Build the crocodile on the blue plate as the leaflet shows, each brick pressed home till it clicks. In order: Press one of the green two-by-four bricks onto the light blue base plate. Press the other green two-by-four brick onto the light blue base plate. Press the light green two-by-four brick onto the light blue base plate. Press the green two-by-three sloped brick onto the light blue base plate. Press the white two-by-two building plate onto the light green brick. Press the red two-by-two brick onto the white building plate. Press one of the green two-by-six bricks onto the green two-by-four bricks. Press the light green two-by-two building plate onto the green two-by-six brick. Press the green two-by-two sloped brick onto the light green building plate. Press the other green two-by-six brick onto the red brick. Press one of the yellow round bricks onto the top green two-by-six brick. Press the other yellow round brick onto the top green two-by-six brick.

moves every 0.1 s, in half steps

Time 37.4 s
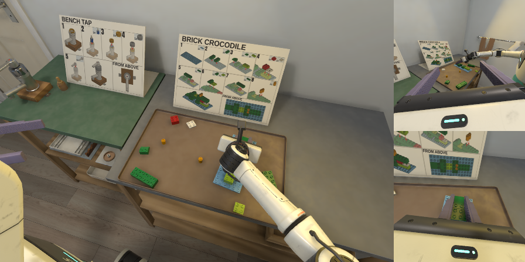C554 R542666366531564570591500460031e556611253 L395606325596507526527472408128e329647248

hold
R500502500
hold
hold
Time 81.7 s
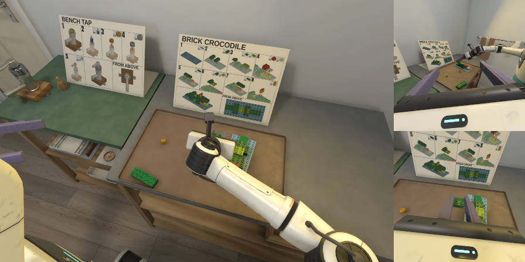C554 R518647359524564573595500469031e555600258 L395606326596507526527471408128e330647248

R604514500499512498500e534500457
R597520500500512500500e524502466
R576526499500510500500
R549530500500508500500
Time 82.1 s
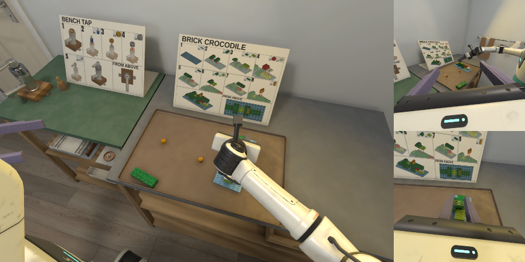C554 R537652359529564571592500462031e560601250 L395606326596507526527471408128e330647248

R522520501500506500500
R506506500
hold
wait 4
R499502496500502500500
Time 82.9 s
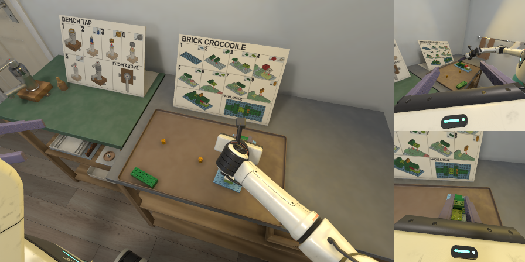C554 R539653359531564570592500460031e560602250 L395606326596507526527471408128e329647248

R497506492
R496506495
R499506498
R500508500
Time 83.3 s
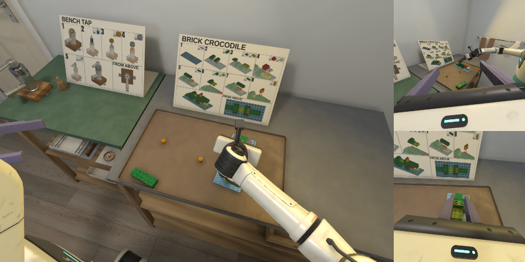C554 R538654358531564570591500459031e560603250 L395606326596507526527471408128e329647248

R500514500
R500522500
R500528500498500501500
R499532498
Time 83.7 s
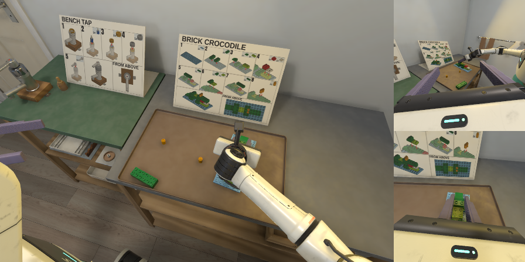C554 R538656358532564570591500459031e560604250 L395606325596507526527472408128e330647248

R499528498494500502500
R499528498493500504500
R499526498
R499520498494500502500
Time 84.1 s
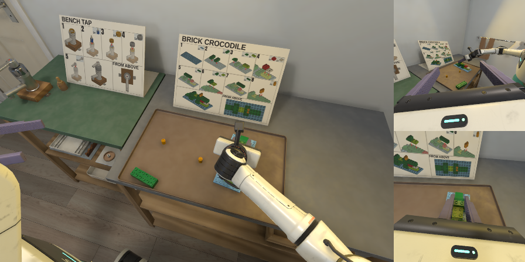C554 R538656358531564570591500459031e560604250 L395606325596507526527472408128e330647248

R499512498496500501500
R499510498
hold
R499510498498500501500
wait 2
R499506498
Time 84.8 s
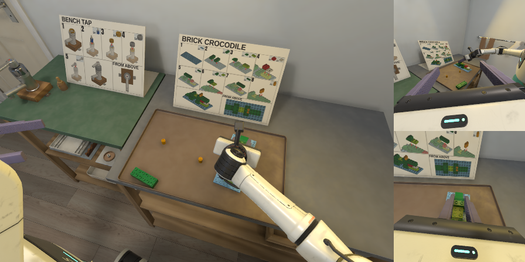C554 R538656358532564570591500459031e560604250 L395606325596507526527472408128e329647248

R499502498500500500511
hold
hold
hold
R501498502
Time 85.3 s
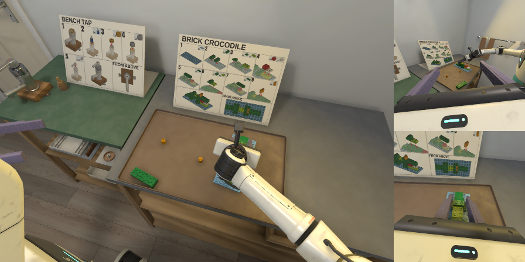C554 R538657358532564570591500459042e560605250 L395606326596507526527471408128e329647248

hold
hold
hold
R498476501500498500500
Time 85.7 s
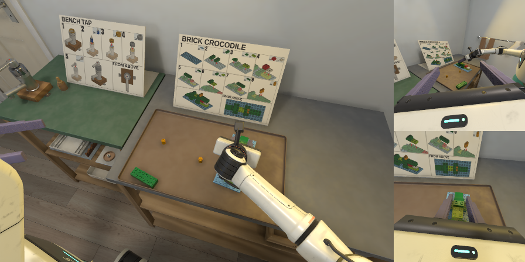C554 R538656358531564570591500459042e560604250 L395606326596507526527471408128e329647248

R491452499500494500500e508468493
R463444491500476500500
R429450484500456500497
R406464477500450500500
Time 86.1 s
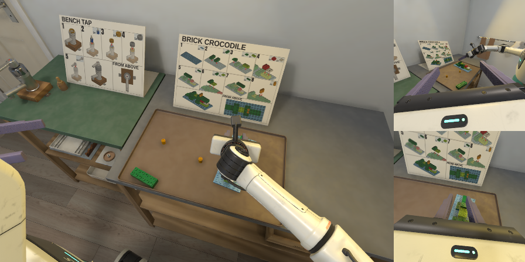C554 R527645355515564576598500481042e563598246 L395606326596507526527471408128e329647248

R394478473500452500500
R391488472500454500500e503488497
R390494470500456500500e501490502
R390500470498456501500e497496510
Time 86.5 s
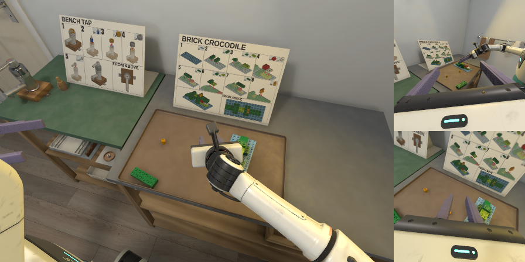C554 R503642349489564576599499515039e564596244 L395606326596507526527472408128e329647248

R390504468499458503500e494500513
R392506467501458502500e491498518
R392510467500458500500e489498523
R394514469498458501500e484500529
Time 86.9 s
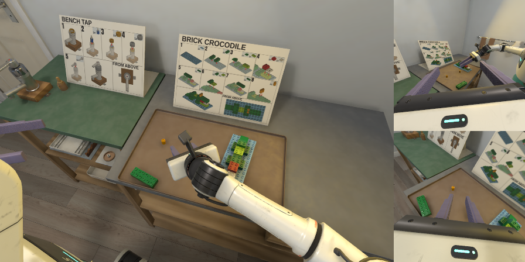C554 R479644342466564569589499545039e562596248 L395606326596507526527472408128e330646248

R393518467498458501500e479502532
R395522466500456500500e478502535
R397528465500456500500e473502539
R404538465500456500500
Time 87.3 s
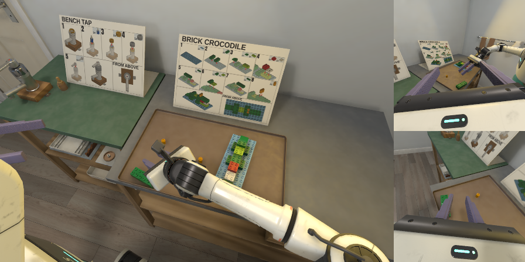C554 R456649335445564554570499571039e556596256 L395606326596507526527471408128e329647248

R411546467500454500500
R439550476501462502500
R468544486501474502500
R487526492500486500500
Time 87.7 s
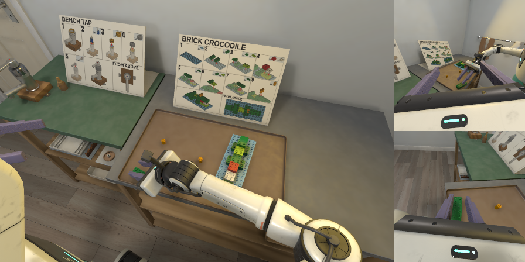C554 R445659330434564539550500586039e551600262 L395606326596507526527471408128e329647248

hold
hold
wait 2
R502522499
R504540499
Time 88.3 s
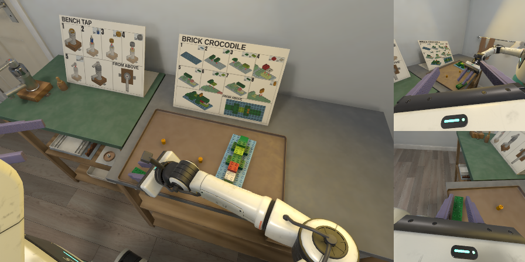C554 R445661330434564538550500587039e550602263 L395606326596507526527471408128e329647248

R502536499e498512501
R500522500500500500461
R500512500
hold
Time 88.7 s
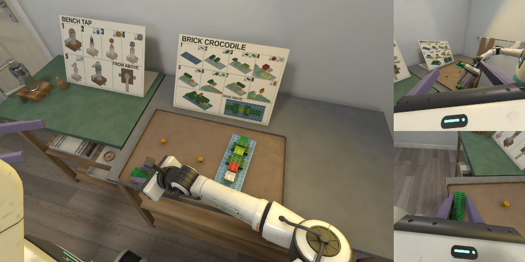C554 R445667330433564538550500587039e550604263 L395606326596507526527471408128e329647248

hold
hold
hold
R500496500
R500476500
